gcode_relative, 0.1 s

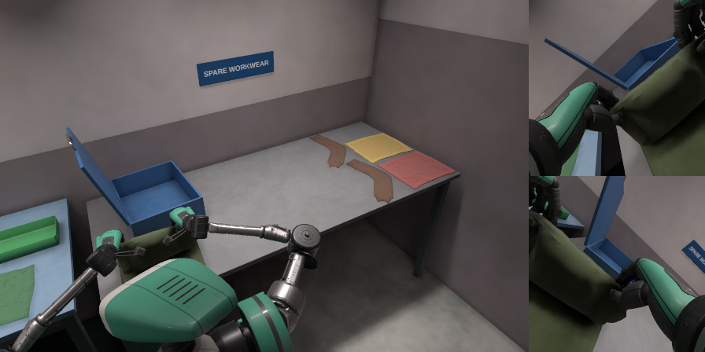R 639 -120 165, 46 6 -88, 87 19 47, 3, tips 17 41 123, 19 61 126, 3 57 126, -13 53 122, -27 54 109. L 640 79 163, 47 -6 -88, -86 18 -48, 2, tips 17 -44 122, 21 -62 125, 5 -61 126, -13 -56 121, -27 -57 109. Base. Camera -368 0 1003, 75 -36 -55, -46 -89 -4

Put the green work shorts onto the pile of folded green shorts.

T1 G91 G1 X-5.0 Y-0.4 Z-4.4 A-0.1 B0.8 C0.0 S0.0
T2 G91 G1 X-4.4 Y0.0 Z-4.6 A0.1 B0.4 C0.0 S0.1
